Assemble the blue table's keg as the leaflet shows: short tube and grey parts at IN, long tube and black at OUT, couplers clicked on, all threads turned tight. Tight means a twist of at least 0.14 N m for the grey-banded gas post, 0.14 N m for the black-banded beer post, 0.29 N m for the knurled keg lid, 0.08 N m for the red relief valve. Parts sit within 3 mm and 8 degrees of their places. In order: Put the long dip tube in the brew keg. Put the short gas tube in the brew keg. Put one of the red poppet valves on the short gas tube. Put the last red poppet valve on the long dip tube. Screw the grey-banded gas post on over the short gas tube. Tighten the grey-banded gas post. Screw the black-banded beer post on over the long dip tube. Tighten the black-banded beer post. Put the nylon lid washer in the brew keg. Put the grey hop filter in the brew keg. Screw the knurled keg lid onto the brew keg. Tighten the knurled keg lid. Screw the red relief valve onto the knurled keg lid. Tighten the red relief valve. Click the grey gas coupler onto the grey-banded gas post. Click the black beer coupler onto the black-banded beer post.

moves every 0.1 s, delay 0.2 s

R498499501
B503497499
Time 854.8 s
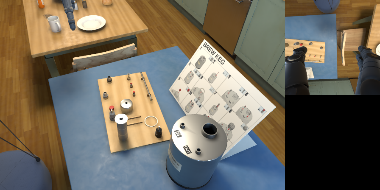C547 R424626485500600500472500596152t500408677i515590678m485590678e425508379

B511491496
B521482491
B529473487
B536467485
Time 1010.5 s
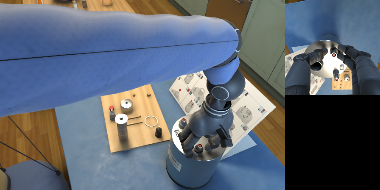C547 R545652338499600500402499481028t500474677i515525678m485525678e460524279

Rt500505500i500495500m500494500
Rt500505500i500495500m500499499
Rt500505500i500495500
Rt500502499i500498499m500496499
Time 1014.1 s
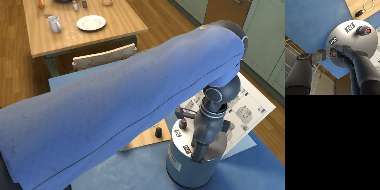C547 R543653337501600500541500591011t500483675i515516676m485518678e462546267

R498503501499514500500
R498502501499514500500
R498502501500514501500
R498503501500511501500
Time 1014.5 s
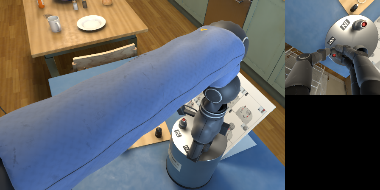C547 R543653337500600500556499583011t500483675i515516676m485518678e462548267

R498503501500507500500
R498503501499505500500
R499498501500499500500
R499498501
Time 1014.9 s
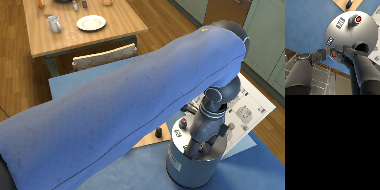C547 R543653337500600501568499573011t500483675i515516676m485518678e462549266

hold
hold
hold
Rt500522490i500485495m500480492
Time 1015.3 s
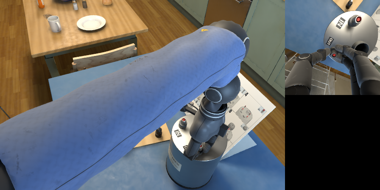C547 R543653337500600501567499574012t500483675i515516677m485518678e462549266

Rt500507498i500496499m500494498
Rt500499500i500501500m500501500
Rt500498500i500502500m500502500
Rt500497499i500503499m500503499
Rt500496500i500504500m500504500
Rt500485500i500515501m500514500
Rt500485501i500519501m500514500
Ri500514501m500510500
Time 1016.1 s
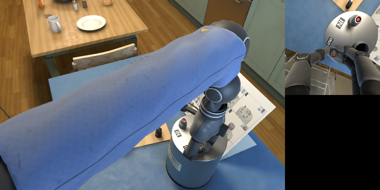C547 R543653337500600501567499574021t500478676i515520677m485523678e462549266

Ri500506500
R498497501i500499500
R498490501i500499500e500490505
R498481501e498477508
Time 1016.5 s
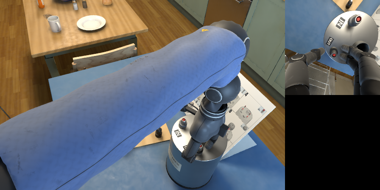C547 R543653337500600501567499574048t500464676i515536678m485534678e462549266

R498471502e496467511
R496467505e495463513
R493468513500499500500e495462517
R488476523500497500500e497466521
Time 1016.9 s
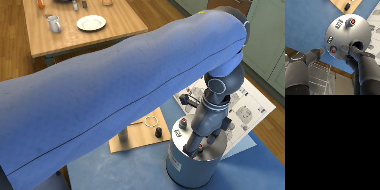C547 R543644338500600501567499574048t500464676i515535678m485534678e460539268

R483489535499495500500e502480523
R479502544499494500500e507495523
R478514547500493500500e511506522
R477520546500492501500e513511523
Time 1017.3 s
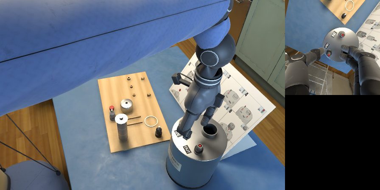C547 R537638352501600500562500578048t500464676i515535678m485534678e459524278

R477525545500492501500e513513522
R478528544501492500500e514516524
R479531542501492500500e514518524
R480533540500492500500e516526523
